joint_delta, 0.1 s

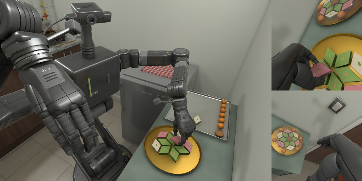R joints 121 55 -59 93 -94 113 -144, 424 -321 399, 0 0 -100, 100 0 0, 96, tips 15 -12 123, 21 106 124, 4 106 125, -13 107 122, -28 104 102. L joints 99 39 -96 106 69 -58 44, 509 76 63, -1 1 -100, -86 52 1, 19, tips 15 -22 124, 15 -70 126, 7 -43 66, -10 -41 59, -21 -41 54. Torso joints 277. Base. Camera 669 -420 655, -53 63 -57, 76 66 2

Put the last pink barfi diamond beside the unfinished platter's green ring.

R495504499505501496502500 L485413510428540534414485t501494499i501506499m500500500r500500500l501501501 T503 B500500500
